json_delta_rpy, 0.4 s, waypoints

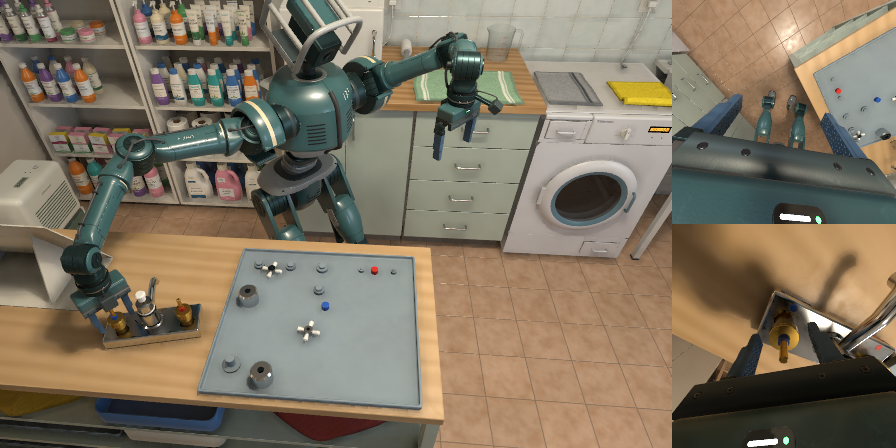R 185 -754 925, 0 0 -100, -8 100 0, 64. L 494 86 1192, 0 0 -100, 0 -100 0, 110. Base. Camera 1053 -779 1837, -56 48 -68, 66 75 -2

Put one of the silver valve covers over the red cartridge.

{"right": {"position": {"x": 5.0, "y": 10.1, "z": 82.1}, "rotation": {"roll": 0.0, "pitch": 0.0, "yaw": 8.2}}}
